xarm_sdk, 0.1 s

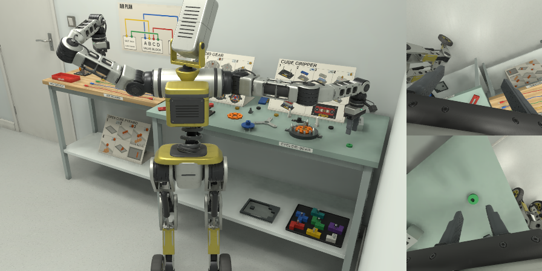R 20 -737 83, 0 1 -100, -66 75 0, 45. L 285 425 317, 0 0 -100, 91 41 0, 110. Base. Camera -1481 -48 778, 90 -1 -43, -1 -100 0
right.set_servo_cartesian([20.4, -737.3, 83.0, 179.8, 0.4, -138.7])
right.set_gripper_position(345)
left.set_servo_cartesian([285.2, 424.9, 317.3, 179.8, 0.1, 114.4])
left.set_gripper_position(850)
base.move(0.0, 0.0, 0.0)

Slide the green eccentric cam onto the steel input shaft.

right.set_servo_cartesian([20.0, -739.7, 82.5, 180.1, -0.1, -138.7])
left.set_servo_cartesian([285.3, 425.0, 317.2, 179.8, 0.0, 114.5])
